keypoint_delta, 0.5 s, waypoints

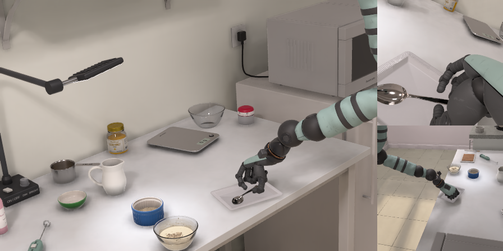R 114 862 1665, -20 97 -15, -58 1 81, 9, tips 15 29 109, 22 63 110, 5 43 73, -11 40 65, -27 38 59. Camera 865, -3 36 93, 100 8 0

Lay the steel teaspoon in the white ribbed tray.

R508447496497500503503500496t500501500i500501499m500500501r500500501l500500501
